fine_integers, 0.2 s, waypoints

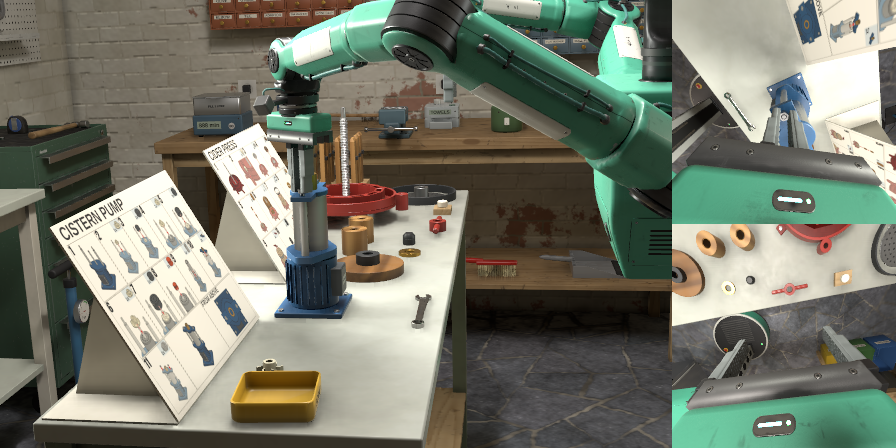R 432 -545 322, 0 0 -100, 0 -100 0, 110. L 641 74 234, 0 0 -100, 83 -56 0, 12. Base. Camera 294 1576 521, 19 -96 -23, -98 -18 -4
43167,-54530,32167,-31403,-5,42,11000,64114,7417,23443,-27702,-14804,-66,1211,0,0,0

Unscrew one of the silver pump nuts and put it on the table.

43126,-54581,32147,-31404,-4,36,11000,63979,7178,23805,-24274,-19896,-55,12,3,-3,-2
